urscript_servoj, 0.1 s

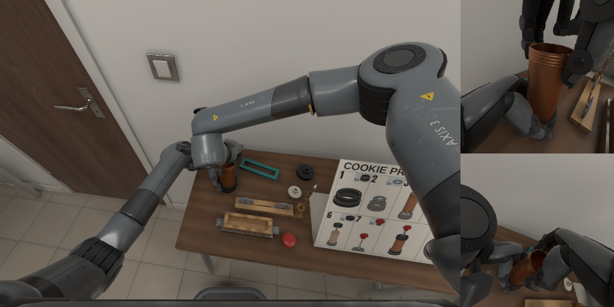R joints 92 27 -101 91 -122 79 -58, 510 13 139, 1 0 -100, 88 -48 1, 56, tips 17 11 124, 27 83 125, 6 84 125, -13 40 66. L joints 19 14 -22 77 69 -65 -15, 516 9 23, -43 -51 -74, -76 65 -1, 63, tips 17 -1 124, 26 -79 125, 6 -83 125, -14 -43 56. Torso joints 801. Base. Head 0 53. Camera 125 0 698, 61 0 -79, 0 -100 0
servoj([1.5978, 0.4682, -1.7667, 1.5941, -2.1291, 1.3747, -1.0146]) # right
rq_move(105) # right
set_thumb([0.017, 0.011, 0.124]) # right
set_index([0.027, 0.083, 0.125]) # right
set_middle([0.006, 0.084, 0.125]) # right
set_ring([-0.013, 0.040, 0.066]) # right
servoj([0.3256, 0.2379, -0.3846, 1.3514, 1.2085, -1.1294, -0.2602]) # left
rq_move(87) # left
set_thumb([0.017, -0.001, 0.124]) # left
set_index([0.026, -0.079, 0.125]) # left
set_middle([0.006, -0.083, 0.125]) # left
set_ring([-0.014, -0.043, 0.056]) # left
set_torso([0.801])
set_base([0.000, 0.000, 0.0000])
set_head([0.0007, 0.9187])

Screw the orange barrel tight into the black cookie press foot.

servoj([1.5956, 0.4616, -1.7639, 1.5841, -2.1231, 1.3846, -1.0063]) # right
rq_move(116) # right
set_thumb([0.017, 0.014, 0.124]) # right
set_index([0.027, 0.080, 0.125]) # right
set_middle([0.006, 0.080, 0.125]) # right
servoj([0.3250, 0.2373, -0.3832, 1.3481, 1.2105, -1.1277, -0.2658]) # left
rq_move(126) # left
set_thumb([0.017, -0.022, 0.124]) # left
set_index([0.026, -0.069, 0.124]) # left
set_middle([0.006, -0.073, 0.123]) # left
set_ring([-0.013, -0.043, 0.057]) # left
set_base([0.000, 0.000, 0.0004])
